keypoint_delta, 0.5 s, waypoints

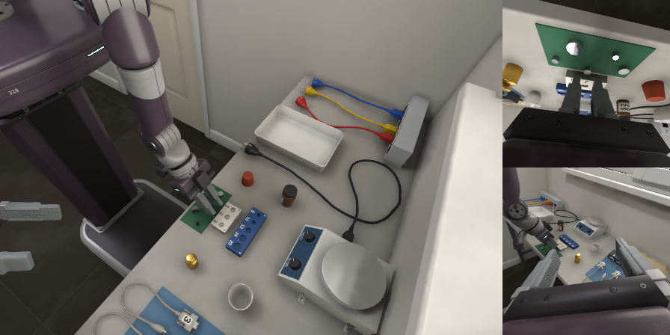R -309 407 164, 97 19 13, 19 -37 -91, 94. L -66 613 336, 48 83 -29, 53 -1 85, 21. Camera 652, 4 80 60, 100 -5 0

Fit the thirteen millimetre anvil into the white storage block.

R500500501 L504512497500500499500499499
